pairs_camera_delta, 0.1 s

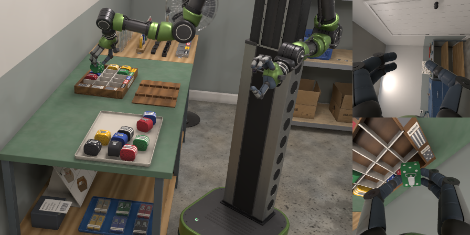R -363 -256 2077, -45 79 41, -62 6 -78, 33, tips 0 -25 145, 12 25 146, -12 25 147. L 250 -128 1425, -67 13 -73, -9 96 25, 55, tips 0 37 135, 12 -35 135, -12 -36 136. Base. Camera 845, 7 -89 -44

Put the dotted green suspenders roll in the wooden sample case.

R: position x=-18 y=-36 z=+82 rotation rx=+9.9 ry=-14.4 rz=-19.1 grip=-15 thumb thumb_x=+0 thumb_y=+9 thumb_z=-3 index index_x=+0 index_y=-8 index_z=-2 middle middle_x=+0 middle_y=-8 middle_z=-2 | L: position x=+0 y=+0 z=+0 rotation rx=+0.1 ry=+0.0 rz=+0.0 grip=-1 thumb thumb_x=+0 thumb_y=+0 thumb_z=+0 index index_x=+0 index_y=+0 index_z=+0 middle middle_x=+0 middle_y=+0 middle_z=+0 | base forward=+0 left=+0 turn_left=+0.0
